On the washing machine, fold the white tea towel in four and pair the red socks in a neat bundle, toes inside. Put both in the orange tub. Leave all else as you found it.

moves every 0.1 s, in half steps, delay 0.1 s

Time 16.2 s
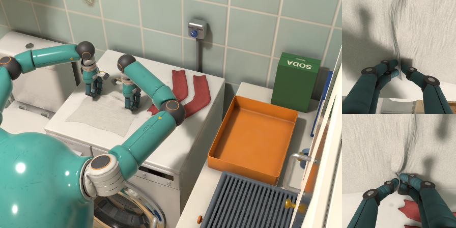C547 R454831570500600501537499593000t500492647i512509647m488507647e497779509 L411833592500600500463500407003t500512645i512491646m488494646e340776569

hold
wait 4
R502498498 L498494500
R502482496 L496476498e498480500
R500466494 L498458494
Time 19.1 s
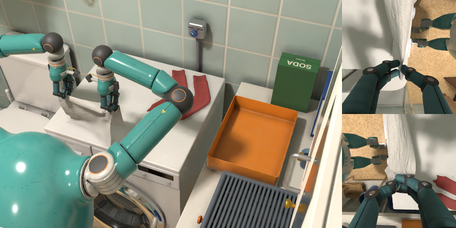C547 R437791527497600493537507593000t500496646i512500644m488507647e503749497 L392791545498600494463493407000t500509644i512494645m488494646e323752564

R468486422490500505500e499484492 L466488418488500505500e489482491
R468502422488500505500e500492496 L468502420486500505500
R471516430488500505500 L471516428488500505500
R481540453490500503500 L481540453
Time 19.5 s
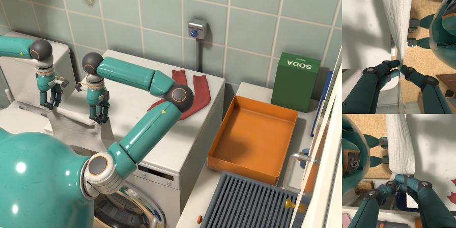C547 R431789512495599488537513592000t500496646i512500644m488507647e503747495 L386789530495599487463486408000t500509644i512494645m488494646e321750563

R493560480 L493560480494500502500
R505564514 L507562514
R515556539496500502500 L517554539496500502500
R527540564494500502500 L527540564494500502500e505534510
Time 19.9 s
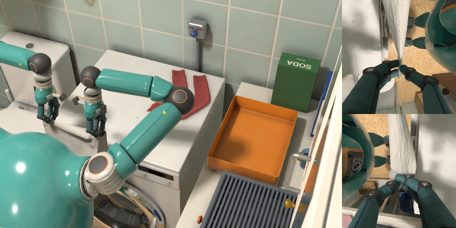C547 R429800507494598483537518591000t500496646i512500644m488508647e504752497 L384800525493598484463482409000t500509644i512494645m488494646e321755564

R534528582494500502500 L534528582492500503500e507528510
R536526590494500502500e501518508 L536524590492500503500e515528509
R537530592492500503500e493526517 L537528592492500503500e525532510
R537534594490500505500 L539534593492500503500e531528510
